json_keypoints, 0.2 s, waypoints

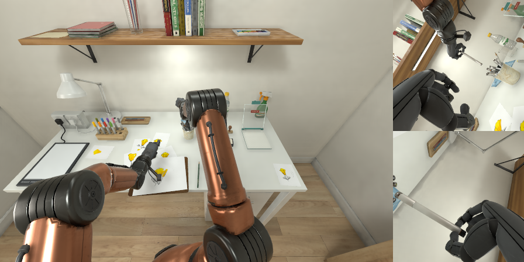R 625 -560 277, 30 -84 -45, 95 28 11, 2, tips 14 27 90, 16 44 92, 5 38 53, -9 36 47. L 530 -277 187, 49 -50 -71, -28 69 -67, 15, tips 14 -20 90, 14 -59 92, 5 -36 62, -8 -34 56. Camera 39 -59 770, 52 -52 -68, -71 -71 0
{"right": {"points": [588.9, -459.0, 330.6, 614.5, -563.2, 275.6, 635.6, -556.9, 278.1], "thumb": [13.9, 26.5, 90.2], "index": [15.8, 44.3, 91.8], "middle": [5.5, 38.2, 52.9], "ring": [-8.8, 36.2, 47.0]}, "left": {"points": [470.3, -217.0, 273.0, 524.7, -264.6, 175.6, 534.4, -288.7, 199.2], "thumb": [14.2, -20.0, 90.3], "index": [14.1, -59.1, 91.7], "middle": [5.4, -36.4, 62.2], "ring": [-8.2, -33.7, 55.6]}}

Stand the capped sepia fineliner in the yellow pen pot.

{"right": {"points": [593.8, -460.8, 300.9, 623.2, -568.9, 256.9, 642.1, -562.5, 258.3], "thumb": [14.5, 30.2, 88.3], "index": [16.9, 39.3, 88.9]}, "left": {"points": [470.4, -216.9, 273.0, 524.8, -264.4, 175.5, 534.6, -288.7, 199.3], "index": [14.1, -59.2, 91.7], "middle": [5.5, -36.4, 61.6], "ring": [-8.2, -33.9, 55.1]}}
